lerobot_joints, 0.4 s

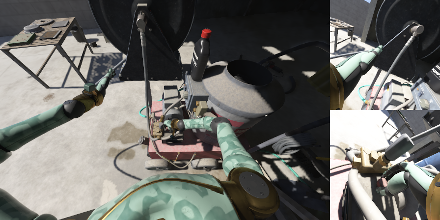R joints 67 29 60 69 33 16 -116, 454 -121 536, -1 0 -100, 87 50 -1, 24, tips 12 20 104, 18 58 106, 3 56 106. L joints 118 48 59 103 28 12 -21, 521 63 932, 25 -91 -34, -97 -26 0, 24, tips 47 -87 62, 22 -120 81, 3 -129 86. Torso joints 519. Head -14 54. Camera 127 -17 1250, 56 -14 -82, -25 -97 0
{"right_j1.pos": 67.2, "right_j2.pos": 28.7, "right_j3.pos": 60.2, "right_j4.pos": 69.4, "right_j5.pos": 32.9, "right_j6.pos": 15.6, "right_j7.pos": -116.0, "right_grip.pos": 30, "right_thumb_x.pos": 12.3, "right_thumb_y.pos": 20.1, "right_thumb_z.pos": 104.4, "right_index_x.pos": 17.6, "right_index_y.pos": 57.8, "right_index_z.pos": 105.7, "right_middle_x.pos": 3.4, "right_middle_y.pos": 56.3, "right_middle_z.pos": 106.0, "left_j1.pos": 117.7, "left_j2.pos": 47.8, "left_j3.pos": 58.9, "left_j4.pos": 103.4, "left_j5.pos": 27.9, "left_j6.pos": 12.3, "left_j7.pos": -21.2, "left_grip.pos": 30, "left_thumb_x.pos": 46.9, "left_thumb_y.pos": -87.3, "left_thumb_z.pos": 62.3, "left_index_x.pos": 22.2, "left_index_y.pos": -120.0, "left_index_z.pos": 81.4, "left_middle_x.pos": 3.5, "left_middle_y.pos": -128.7, "left_middle_z.pos": 86.0, "t1.pos": 519.4, "pan.pos": -14.3, "tilt.pos": 54.4}

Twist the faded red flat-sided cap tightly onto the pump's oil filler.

{"right_j1.pos": 56.3, "right_j2.pos": 27.2, "right_j3.pos": 78.2, "right_j4.pos": 74.6, "right_j5.pos": 19.3, "right_j6.pos": 45.5, "right_j7.pos": -93.2, "right_grip.pos": 9, "right_thumb_x.pos": 13.8, "right_thumb_y.pos": 28.5, "right_thumb_z.pos": 102.5, "right_index_x.pos": 17.6, "right_index_y.pos": 50.7, "right_index_z.pos": 104.0, "right_middle_x.pos": 3.4, "right_middle_y.pos": 51.5, "right_middle_z.pos": 104.1, "left_j1.pos": 117.5, "left_j2.pos": 47.9, "left_j3.pos": 59.1, "left_j4.pos": 103.5, "left_j5.pos": 27.7, "left_j6.pos": 12.4, "left_j7.pos": -21.2, "left_grip.pos": 30, "left_thumb_x.pos": 48.0, "left_thumb_y.pos": -87.1, "left_thumb_z.pos": 62.8, "left_index_x.pos": 22.2, "left_index_y.pos": -120.0, "left_index_z.pos": 81.4, "left_middle_x.pos": 3.5, "left_middle_y.pos": -128.0, "left_middle_z.pos": 86.6, "t1.pos": 520.0, "pan.pos": -14.3, "tilt.pos": 54.4}
